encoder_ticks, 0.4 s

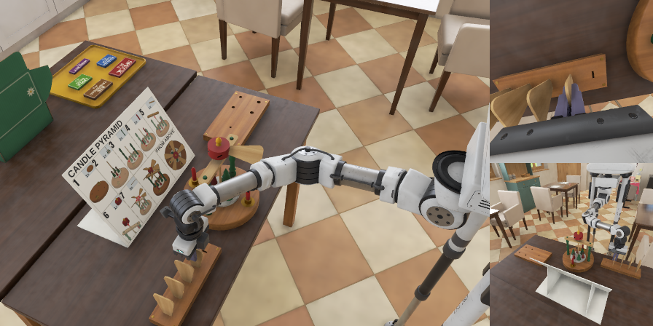R joints 11 78 -76 73 -106 100 59, 804 258 84, 1 -1 -100, 1 -100 1, 3. Torso joints 603. Base. Camera 418 778 1146, 28 -62 -73, -91 -41 0
2170,2937,1181,2882,842,3180,2725,3,603,0,0,2048

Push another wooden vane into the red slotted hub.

2169,2949,1188,2884,852,3191,2727,0,603,0,0,2048
